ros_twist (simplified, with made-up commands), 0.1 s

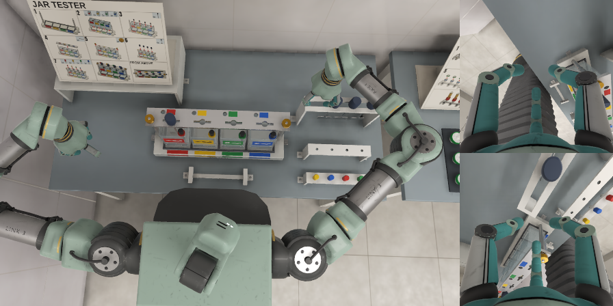R 527 -323 261, 0 1 -100, -100 0 0, 49, tips 0 -33 147, 28 17 147, -28 16 147. L 330 392 300, 0 -1 -100, 100 -2 0, 47, tips 0 31 147, 27 -16 147, -27 -16 147. Base. Camera 80 -44 1283, 24 0 -97, 3 -100 0

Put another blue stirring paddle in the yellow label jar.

right_twist: {linear: {x: 0.062, y: -0.228, z: -0.082}, angular: {x: 0.00, y: 0.00, z: 0.00}}
right_gripper: {position: 0.049}
right_thumb: {thumb_x: 0.000, thumb_y: 0.000, thumb_z: 0.000}
right_index: {index_x: 0.000, index_y: 0.000, index_z: 0.000}
right_middle: {middle_x: 0.000, middle_y: 0.000, middle_z: 0.000}
left_twist: {linear: {x: 0.000, y: -0.004, z: 0.001}, angular: {x: 0.00, y: 0.00, z: 0.00}}
left_gripper: {position: 0.047}
left_thumb: {thumb_x: 0.000, thumb_y: 0.000, thumb_z: 0.000}
left_index: {index_x: 0.000, index_y: 0.000, index_z: 0.000}
left_middle: {middle_x: 0.000, middle_y: 0.000, middle_z: 0.000}
cmd_vel: {linear: {x: 0.000, y: 0.000}, angular: {z: 0.00}}
